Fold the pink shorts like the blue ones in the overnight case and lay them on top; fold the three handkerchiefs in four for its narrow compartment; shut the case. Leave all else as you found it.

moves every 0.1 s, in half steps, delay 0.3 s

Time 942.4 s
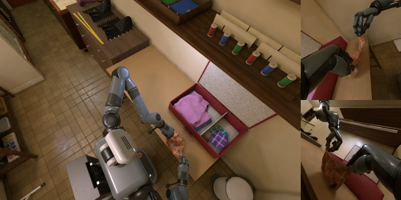C562 R554768280515560578511420559000t516540624i524550625m506549625r486543556e543695167 L533766318509600496410510543000t518457621i524443625m506448623r486457556e454680392

R505484491498502499500e449518468 L502486492e517468486
R514480479496504499500e450498473 L504484485500498500500e523464484
R516476473t504524490i499487494m500489494e458484479 L509480478500496500500e531460480
R516474473498502499500t504523491i499487495m500490494e463478483 L512476474499496498500e534458475
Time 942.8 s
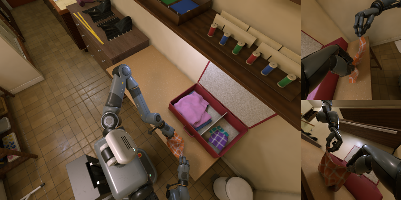C562 R554765279514561578511421560000t516540624i524550625m506549625r486543556e536697162 L534763317510599495410511541000t518457621i524443625m506448623r486457556e457673390

R516474473498502501500e467474486 L512474472e533456472
R514472473498502501500t504527489i499485494m500488493e466476488 L512476474501498498500e532458470
R512472472498502499500t505530487i499484493m500486492e460484486 L512476472501496498500e530460469
R512474472498502499500t505533484i499482492m500485491e454494485 L510476472499496498500e526462468
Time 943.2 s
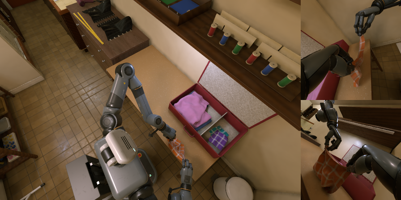C562 R557760274516563576512422562000t516540624i524550625m506549625r486543556e527694157 L535758312511599495409512539000t518457621i524443625m506448623r486457556e463664385

R514474473498502499500e453498484 L510474472499498498500e522462467
R514474473t504526490i499487495m500489494r500501500e448508485 L512474474499498498500e518462468
R514474473500502500500t503520493i499490496m500492496e442522483 L512476474499498498500e518468468
R514474473498502501500e441530487 L512476472499496496500e515472469
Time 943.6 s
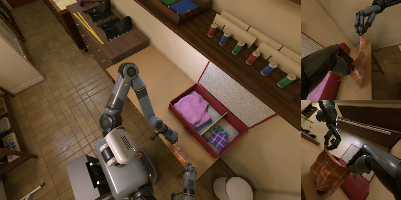C562 R560754268516565575513424563000t516540624i524549624m506549625r486543556e518690154 L538753306513599495408514537000t518457621i524443625m506448623r486457556e470655378

R514474473498502501500m500491495e446530491 L510474472e513472468
R514474473e454528495 L510476474501498498500e510474472
R512474474498500499500e459524496 L512476472499498498500e510478472
R515482469498502501500e467518499 L515482469499496498500e518482468
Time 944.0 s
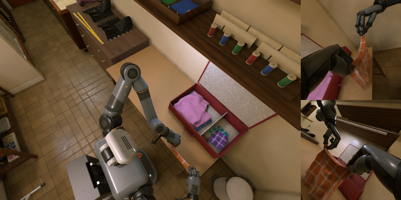C562 R563748262517566573514425564000t516540625i524550625m506549625r486544556e506694151 L540748299515599494408516535000t518457621i524443625m506448623r486457556e474648371

R518490466498502501500r500499500e479510500 L518488466
R521494462e481512501 L521492462500496500500
R521492462498500501500e487508500 L522492461
R521492462e489508501 L521494462501496498500
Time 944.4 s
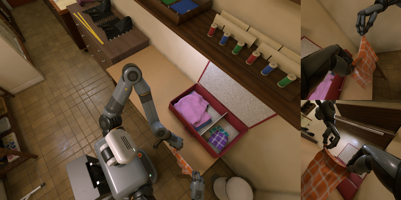C562 R567743255518567572516426566000t516540625i524550625m506549625r486544556e497699150 L543743293516598494407517533000t518457621i524443625m506448623r486457556e477642364

R519492464498500499500e489512501 L519494462
R519492464498500499500e492506500 L519490462500496500500
R521494462498502501500e491512502 L519492462500496500500
R521492462498502501500e491514502 L521490462501496498500
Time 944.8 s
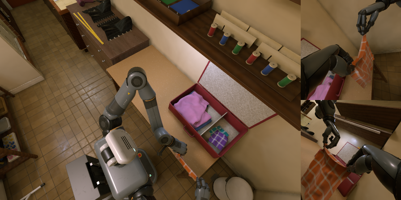C562 R571742246517569571516427567000t516540625i524550625m506549625r486543556e493701150 L548742284517598495406518531000t518457621i524443625m506448623r486457556e484639356

R519494464498500501500e498510501 L519494464
R512496479e496512501 L511496476500498500500
R504496493e496506501
hold
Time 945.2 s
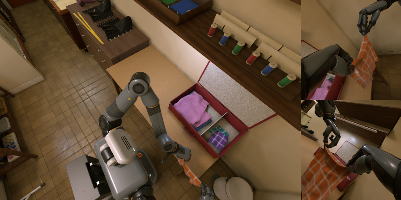C562 R576740238517570569517429568000t516540625i524550625m506549625r486543556e491703150 L552740276517598495406517528000t518457621i524443625m506448623r486457556e488637346

hold
hold
hold
hold
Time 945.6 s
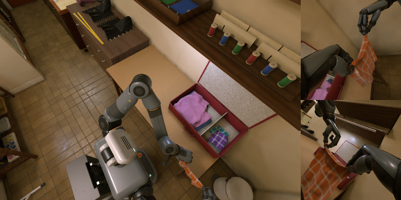C562 R577740236517571569517429568000t516540625i524550625m506549625r486543556e491705150 L553740274517598495405518527000t518457621i524443625m506448623r486457556e489636342

L500500500
R499500502
hold
hold
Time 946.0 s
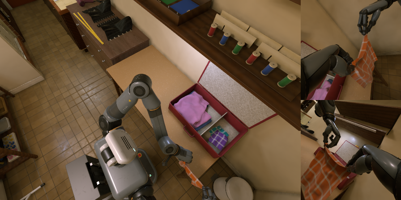C562 R577740236517571569517429568000t516540625i524550625m506549625r486543556e491705150 L553740274517598495405518528000t518457621i524443625m506448623r486457556e489636342

hold
hold
hold
hold
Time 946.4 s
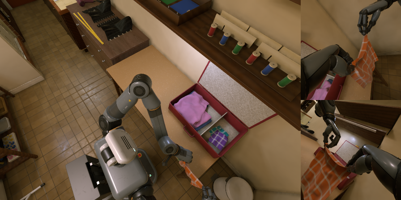C562 R577740236517571569517429568000t516540625i524550625m506549625r486543556e491705150 L553740274517598495405518528000t518457621i524443625m506448623r486457556e489636342

hold
hold
hold
hold
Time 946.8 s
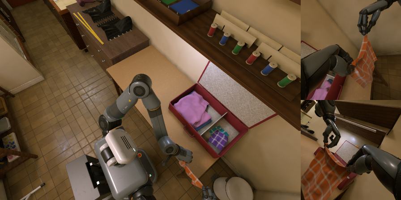C562 R577740236517571569517429568000t516540625i524550625m506549625r486543556e491705150 L553740274517598495405518528000t518457621i524443625m506448623r486457556e489636342

hold
hold
hold
hold
hold
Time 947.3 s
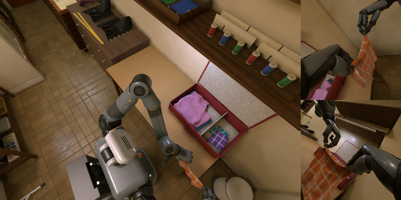C562 R577740236517571569517429568000t516540625i524550625m506549625r486543556e491705150 L553740274517598495405518528000t518457621i524443625m506448623r486457556e489636342

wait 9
R496502493 L490506493500494500500
R489506486e483506501 L479512486500486500500
R486508483e474516503 L476514483500484500500
R487506482e476516503 L474514482500484500500
R489506482e478512504 L476514483502484501500
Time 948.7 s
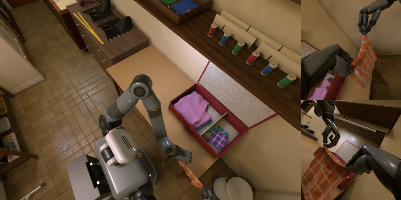C562 R576740235517571569517429569000t516540625i524550625m506549625r486543556e490704150 L552741273517598496405517525000t518457621i524443625m506448623r486457556e490636341

R489508486e480514505 L477516485502486501500
R494516492t503522491i499489495m500490494e486518504 L486522492500492500500
R499524496t503520492i499490496m500491495e497518503 L495528496500496500500
R502528499t504523491i499487495m500489494e501522504 L500530500
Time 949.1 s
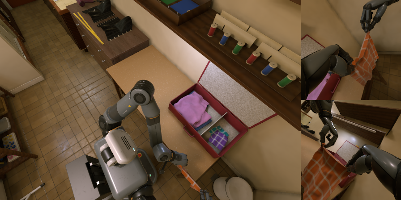C562 R573742232517570569517429568000t516540625i524550625m506549625r486543556e485708151 L546744269517599498402517513000t518457621i524442626m506449623r486457556e492635333

R502528501498500499500t503522492i499488495m500490495e500526506 L499530502500498500500
R502528499t503521492e498524506 L499530502500498500500
R501526498t504525490i499487495m500489494e500524506 L500528500
R500526500t505529487i499485493m500488492 L498528499500498500500
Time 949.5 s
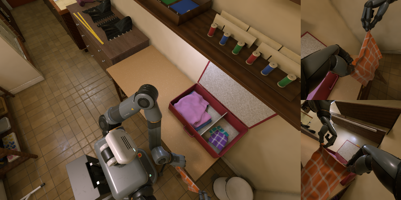C562 R573747231517571569517429568000t516540624i524550625m506549625r486543556e484712152 L545750268517598498402517510000t518457621i524442626m506449623r486457556e496638329

R500528500t505532485i499484492m500486491 L499530502
R501528498t506534483i498481491m500485490 L499530502500498500500
R504526499t504527488i499484493m500488493 L501526502
R510516507498500501500 L508518509
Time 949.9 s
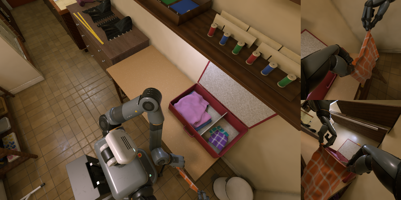C562 R573753231517571568517429569000t516541624i524550625m506548625r486543556e484717153 L545757268517598498402517508000t518456621i524442626m506449623r486457556e500643328

R519506514496500501500t503524490i499486494m500490494 L518508516501500502500e502502507
R524502517494500500500t503523491 L524502519501500504500e497496510
R525504520493502502500t502520492i499488495m500492495 L524502519e498498514
R526502518493502502500t503523491i499487495m500491495 L522502517499502502500e498502514
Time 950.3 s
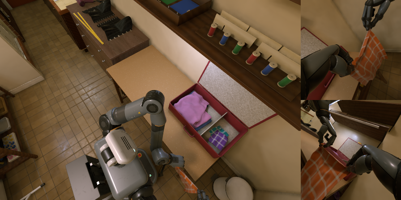C562 R575758232517572568517430569000t516541624i524551625m506548625r486543556e486720154 L546761269517599499402517507000t518456621i524442626m506449623r486457556e504648328

R524502517t503521492 L522502517499502502500
R524502517496500501500t503524490i499485494m500490494 L522502517501502504500
R524502517494500500500t504528488i499484493m500488493 L524502519
R524502517494500500500t504531485i499483492m500487491 L524502519499502502500
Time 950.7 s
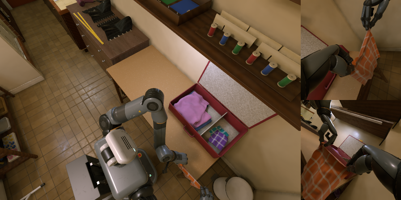C562 R580759236516575564518434573000t516541624i524551625m506548625r486543556e493719153 L552762273515599499401515508000t518456621i524442626m506449623r486457556e504648330

R526500518493500502500t505534483i498481491m500485490 L522502517499502502500
R524502517t506537481i498479490m500484489 L522502519499500504500e498500506
R525502516496502501500 L522502519501500504500
R525502516494502500500 L522500517501502502500
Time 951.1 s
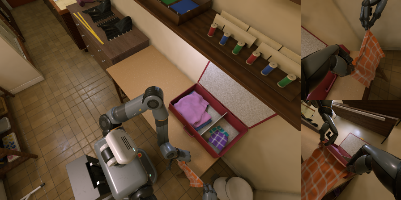C562 R585760240515577561519437575000t516541624i524551625m506548625r486543556e500719153 L557762277513599499401513509000t518456621i524442626m506449623r486457556e504649334

R524502517494500500500 L522502517
R524504519494500500500 L524502519499500502500
R526502518494502500500 L524502519499502504500
R526502518493500502500 L524502519
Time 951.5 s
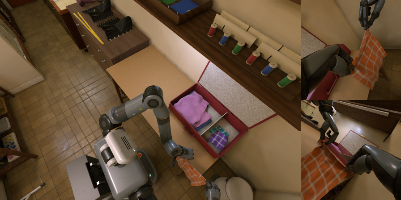C562 R591760243515580558519440578000t517541624i524551625m506547624r486543556e508718154 L562763280510599499401510510000t518456621i524442626m506449623r486457556e504649335

R526504518493500502500 L524504517501502502500
R526504518494502500500 L524504519e502502499
R526504518494500500500 L524504519501502502500
R526504518491500502500 L524504517499502504500
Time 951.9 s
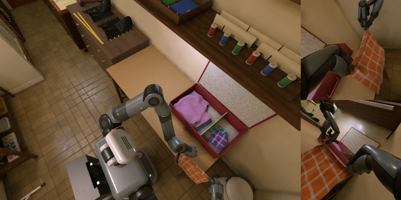C562 R596761248513583554520444581000t517541624i524551625m506547624r486543556e516716155 L568763284508600499401508511000t518456621i524442626m506449623r486457556e504651338

R527504520491500502500 L525506520499502504500
R527506520493500502500 L525506522501502502500
R525504520493500502500 L524504519501502502500
R526504518493500502500 L524504517
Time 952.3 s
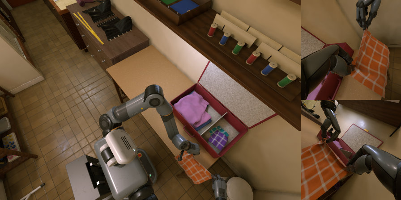C562 R602762252512586549521449584000t517541624i524551625m506547624r486543556e524714158 L573764288506600499401506512000t518456621i524442626m506449623r486457556e505652338

R526504518494500500500 L524504519499502502500
R525504520492502500500 L524504519499502504500
R525502520491500502500 L525504520
R528502519491500502500 L525504520501502502500
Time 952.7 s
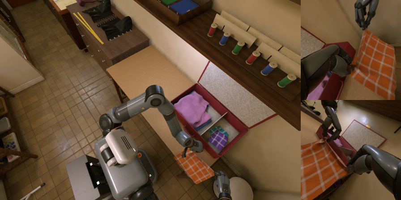C562 R608764256511589545522454586000t517541624i524551625m506546624r486543556e532712161 L579765292504600500401504513000t518456621i524442626m506449623r486457556e506654339

R527504520494500500500 L525504520501502502500
R525504520494500500500 L524504519501502502500
R524506517493500502500 L522504517501502502500
R516502511 L514502510
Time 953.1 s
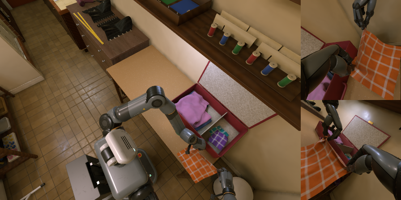C562 R614765260510591540522459589000t517541624i524551625m506546624r486543556e540710166 L584766296502600500401502515000t518456621i524442626m506449623r486457556e507656339

R503500503498500499500
hold
hold
L498500501
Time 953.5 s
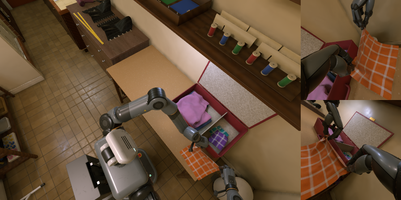C562 R618766263509593537523462590000t517541624i524551625m506546624r486543556e545711170 L589767299500600500401500515000t518456621i524442626m506449623r486457556e508657337

hold
hold
hold
hold
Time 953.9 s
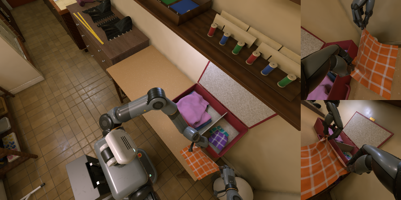C562 R618765263509593536523462590000t517541624i524551625m506546624r486543556e545710170 L588767299500600500401500515000t518456621i524442626m506449623r486457556e508657337

hold
R493508496502498499500 L498508499500502500500
R486518492507496498500 L496516499499502498500
R484520491509496498500 L494520498499502496500
R484520491509496498500 L494520498499504496500e505522520
R484520491509496498500 L496518499e504520516
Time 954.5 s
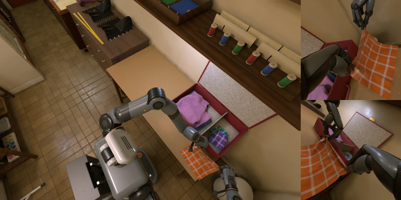C562 R617766263509592537522462590000t517541624i524551625m506546624r486543556e545711170 L588767299500600500401500516000t518456621i524442626m506449623r486457556e508658338

R482520491509494498500 L496518499499502498500e503522518
R484518491509494498500t505534483i498480491m500487492 L495520496499502496500
R484518491509496498500t503528487i499483493m500490494r500501500 L495520496499504496500
R482518491509496498500t502521492i499487495m500493497 L491516495
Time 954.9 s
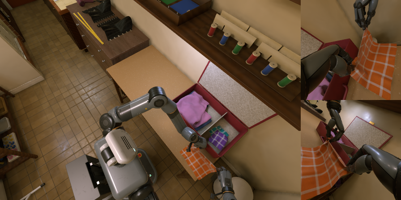C562 R614770261509590544519455588000t517541624i524551625m506546623r486543556e541717168 L588771299503600499402503518000t518456621i524442626m506449623r486457556e509663342

R482516491509496498500t502520492i499488495m500494497 L489512495499504498500
R482514489509494498500 L488510492499504496500
R481514488509494498500 L486512492499504496500
R482512489509496498500 L486512492499504496500
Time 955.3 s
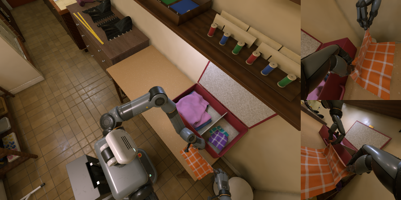C562 R610774259509586550515449585000t517540625i524551625m506546624r486543556e537722167 L587775298505600499402506520000t518456621i524442626m506449623r486457556e510667346

R482514489509496498500 L488512492499504498500
R482514489509496498500 L488512492499504498500
R482512489509496498500 L486512492499504498500
R482514489509496498500r500499500 L486510492499504496500
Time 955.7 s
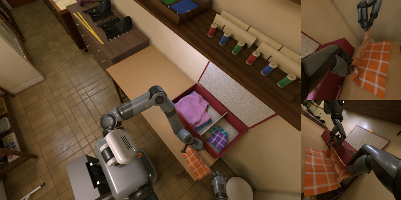C562 R606777257508582556511443582000t517540625i524551625m506546624r486544556e532727167 L584778296509600498403509523000t518456621i524443626m506449623r486457556e509671350

R482514489511494499500 L487510494499504496500
R482514489508494500500 L487512494499504498500
R482516489508496500500 L485514494499504498500
R482514489509496498500 L486512492499504498500
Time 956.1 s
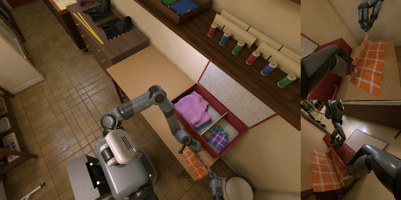C562 R602780255507578562508438578000t517540625i524551625m506546624r486543556e529730166 L581780294511599497404512526000t518456621i524443626m506449623r486457556e509675353

R484514489508496500500 L488512492
R484516491508494500500 L490512493500502500500
R484516491506494500500 L488512492500504500500e503506497
R484514491506496500500 L487512494500504500500
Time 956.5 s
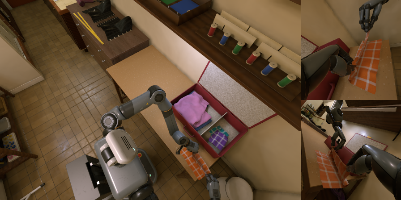C562 R598783252505574567505432574000t517539625i524551625m506546624r486543556e526734167 L579783293513599496405514528000t518456621i524443626m506449623r486457556e508679356

R484516491508496500500 L489512495500504500500
R484516489508496500500 L488512492
R484514491506494500500 L488510492500502500500
R484516491506494500500 L488512492500504500500
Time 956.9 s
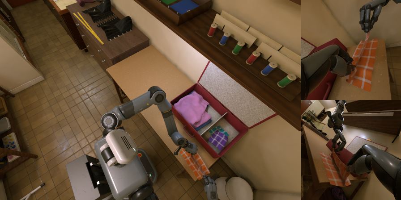C562 R595786250503570572502428570000t517539625i524551625m506546624r486543556e524736168 L576786291513599495406514530000t518456621i524443626m506449623r486457556e509681356

R486514492508496500500 L489512495
R484514489508496500500 L489512495500502500500
R486516492506494500500 L489512495499504502500
R493518496506496500500 L496514499501504504500
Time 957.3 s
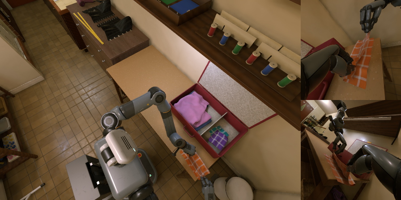C562 R591790248500566576500424566000t517539625i524551625m506546624r486543556e523739169 L574788290513599495407514533000t518456621i524443626m506449623r486457556e509684357

R501518502504496499500 L505514504503502505500
R507518504504496499500 L509514505502502507500
R507520504504496501500 L509514505502504507500
R505520504504498501500 L508514507502504507500
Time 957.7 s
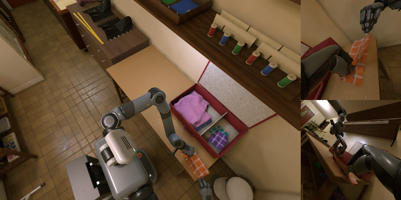C562 R588793246497561579498421561000t517539625i524551625m506546624r486543556e522742171 L572791289512599495407513535000t518456621i524443626m506449623r486457556e509686357

R505516504504498499500 L507514506502502507500
R503510503 L503508503
hold
hold
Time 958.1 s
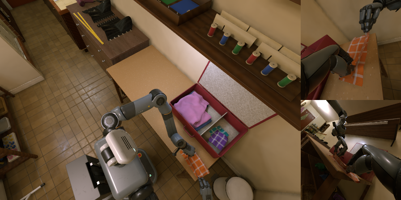C562 R590797247495558581497419558000t517539625i524551625m506546624r486543556e526745176 L574794290507600497407507537000t518456621i524443626m506448623r486457556e510687354

hold
hold
hold
L500502500
hold
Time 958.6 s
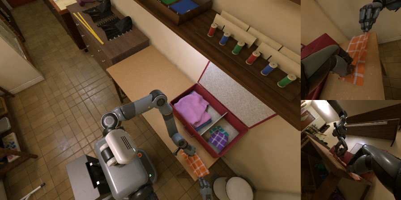C562 R590798248495557582496418557000t517539625i524551625m506546624r486543556e527746178 L574795290505600497407505537000t518456621i524443626m506448623r486457556e511687353

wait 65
R501500498500498500500t502519493i499490496m500495497r500500501 L498500501t503475487i498520491m500512493
R502500499t501507497i500501500m500506500r500499503 L493500502t501490495i499509496m500501497r500501503
R502498499500498500500t500488499i502516501m500519501r500499505 L493502502t500513502i501490500m500484501r500500506
R502498499500498500500t499477500i502524500m500529502r500497507 L493502502t499526503i502480500m500481501r500502509
